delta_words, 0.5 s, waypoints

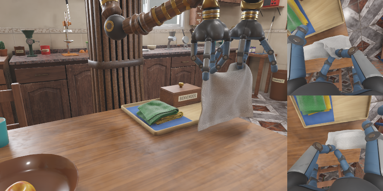R 247 136 738, 7 100 -2, 92 -7 -40, 1, tips 0 -12 175, 116 0 177, 0 9 174, -115 0 177. L 403 133 819, -7 99 -9, 58 11 81, 4, tips 0 13 176, 116 0 177, 1 -10 174, -116 0 177. Base. Camera 389, 0 30 95, 100 0 0

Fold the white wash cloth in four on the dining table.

R left 49 up 31 near 22 ccw 5 tipright 1 close 1t500506497i501500499m501492495r500500500 L left 54 up 29 near 12 ccw 6 close 4t500495496i500500499m499508495r500500500 B500500500
